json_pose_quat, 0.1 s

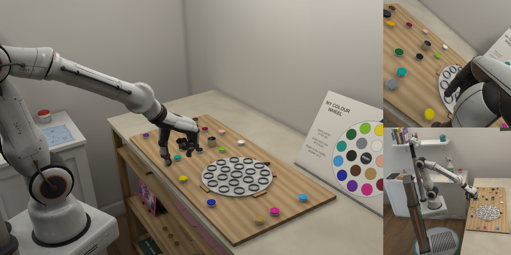R 468 -141 122, 0 0 -100, 94 -33 0, 40, tips 22 20 177, 22 102 178, 9 62 105, -14 57 94, -30 56 85. Base. Camera -442 -905 805, 71 55 -44, 58 -81 -7
{"arm": {"position": [0.468, -0.141, 0.122], "rotation": [0.002, -0.815, -0.579, -0.001], "gripper": 0.040, "thumb": [0.022, 0.020, 0.177], "index": [0.022, 0.102, 0.178], "middle": [0.009, 0.062, 0.105], "ring": [-0.014, 0.057, 0.094], "little": [-0.030, 0.056, 0.085]}, "base": [0.000, 0.000, 0.000]}

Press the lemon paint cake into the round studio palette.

{"arm": {"rotation": [-0.001, -0.815, -0.579, 0.000], "gripper": 0.030, "thumb": [0.022, 0.030, 0.177], "index": [0.022, 0.097, 0.178], "middle": [0.009, 0.062, 0.106]}}
